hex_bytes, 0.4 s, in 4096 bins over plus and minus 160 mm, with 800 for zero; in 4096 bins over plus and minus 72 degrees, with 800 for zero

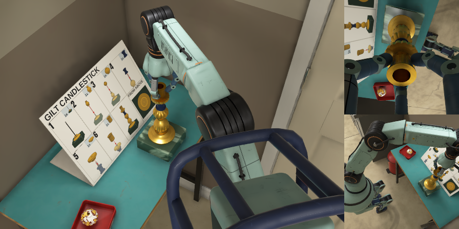R -38 871 844, 0 100 -1, 67 -1 -74, 30, tips 0 -23 146, 20 12 146, -20 11 146. Base. Camera 1144, 0 76 65, 100 0 0

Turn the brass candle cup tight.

7FC80080480180275ABE18007DA8028308288037C4812803800800800
